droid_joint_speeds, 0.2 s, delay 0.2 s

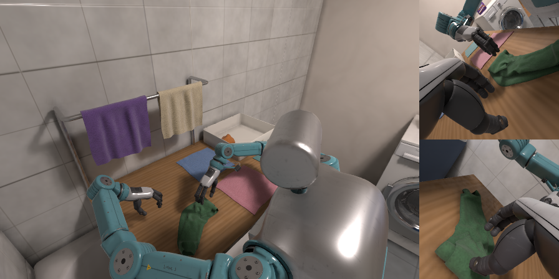R joints 82 36 -69 106 97 -58 -30, 474 -18 74, 0 21 -98, -2 98 21, 52, tips 15 13 124, 21 80 125, 4 80 125. L joints 87 28 -52 53 109 -101 -82, 588 183 97, -6 -19 -98, 31 93 -20, 46, tips 15 -16 124, 21 -77 125, 4 -77 125. Torso joints 185. Base. Camera 30 456 762, 57 -64 -51, -75 -66 -1

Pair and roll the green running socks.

[-0.08, 0.18, 0.03, 0.03, 0.21, 0.11, -0.25, 0.46, 0.000, 0.000, 0.000, 0.000, 0.000, 0.000, 0.000, 0.000, 0.000, 0.01, 0.00, 0.00, 0.00, 0.00, 0.00, 0.00, 0.51, 0.000, 0.000, 0.000, 0.000, 0.000, 0.000, 0.000, 0.000, 0.000, -0.002, 0.000, 0.000, 0.00]
